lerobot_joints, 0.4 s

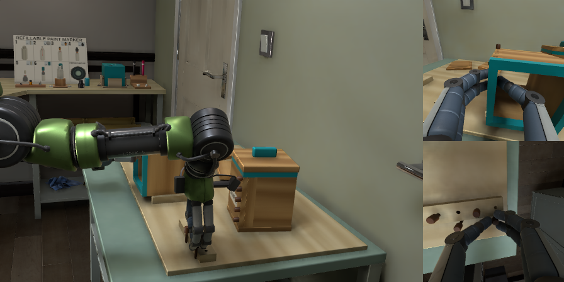R joints 13 26 71 33 -101 85, 611 -299 850, -1 -13 -99, -5 -99 13, 3, tips 0 -11 145, 12 9 146, -12 11 146. L joints -15 -11 88 119 -24 -32, 590 95 913, 100 8 0, 8 -100 -2, 5, tips 0 11 143, 12 -11 145, -12 -11 145. Torso joints 661. Base. Camera 312 -1055 1296, 37 89 -28, 93 -37 6
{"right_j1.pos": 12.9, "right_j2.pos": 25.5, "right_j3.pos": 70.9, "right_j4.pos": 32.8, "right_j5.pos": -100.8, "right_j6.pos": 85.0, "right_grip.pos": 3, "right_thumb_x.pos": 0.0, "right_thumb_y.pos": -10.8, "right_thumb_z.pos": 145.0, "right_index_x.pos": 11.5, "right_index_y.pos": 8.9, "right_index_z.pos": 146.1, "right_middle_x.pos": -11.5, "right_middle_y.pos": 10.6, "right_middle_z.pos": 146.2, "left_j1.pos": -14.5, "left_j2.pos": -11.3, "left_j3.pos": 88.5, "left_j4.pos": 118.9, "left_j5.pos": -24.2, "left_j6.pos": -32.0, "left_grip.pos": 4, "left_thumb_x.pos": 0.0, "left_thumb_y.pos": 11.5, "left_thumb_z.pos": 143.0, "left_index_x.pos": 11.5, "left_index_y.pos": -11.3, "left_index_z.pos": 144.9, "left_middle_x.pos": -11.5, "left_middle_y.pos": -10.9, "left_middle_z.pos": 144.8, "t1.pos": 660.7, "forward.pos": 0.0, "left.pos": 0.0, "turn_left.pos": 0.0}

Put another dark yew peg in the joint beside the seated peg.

{"right_j1.pos": 12.8, "right_j2.pos": 25.6, "right_j3.pos": 74.4, "right_j4.pos": 33.3, "right_j5.pos": -103.8, "right_j6.pos": 87.0, "right_grip.pos": 0, "right_thumb_x.pos": 0.0, "right_thumb_y.pos": -8.6, "right_thumb_z.pos": 144.2, "right_index_x.pos": 11.5, "right_index_y.pos": 8.5, "right_index_z.pos": 146.1, "right_middle_x.pos": -11.5, "right_middle_y.pos": 7.6, "right_middle_z.pos": 145.3, "left_j1.pos": -14.5, "left_j2.pos": -11.3, "left_j3.pos": 88.5, "left_j4.pos": 118.9, "left_j5.pos": -24.1, "left_j6.pos": -32.0, "left_grip.pos": 0, "left_thumb_x.pos": 0.0, "left_thumb_y.pos": -5.0, "left_thumb_z.pos": 135.5, "left_index_x.pos": 11.5, "left_index_y.pos": 7.3, "left_index_z.pos": 135.9, "left_middle_x.pos": -11.5, "left_middle_y.pos": 5.8, "left_middle_z.pos": 136.5, "t1.pos": 660.8, "forward.pos": -0.1, "left.pos": 0.1, "turn_left.pos": 0.0}
